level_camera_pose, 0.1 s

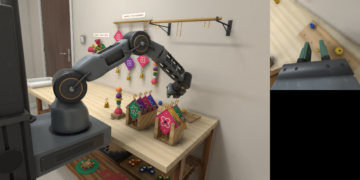R 237 286 1024, -14 63 76, 99 3 16, 28. Base. Camera 410, 1 25 97, 100 -5 0
R559572506486563576599503516028 B500500500

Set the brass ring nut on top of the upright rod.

R560577506475562575595501531028
